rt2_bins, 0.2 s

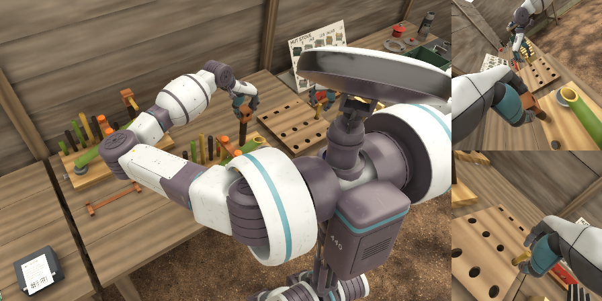R 648 -480 899, 0 -1 -100, 90 43 0, 41, tips 21 27 153, 30 89 154, 6 89 155. L 628 -70 1019, -1 -1 -100, -18 98 -1, 38, tips 22 -28 153, 30 -86 155, 6 -87 154. Base. Camera -297 423 1985, 60 -26 -76, -39 -92 1

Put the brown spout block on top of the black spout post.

0 128 128 128 128 128 128 167 128 128 128 128 128 128 128 128 128 128 128 121 128 128 128 204 128 128 128 128 128 128 128 128 128 128 128 128
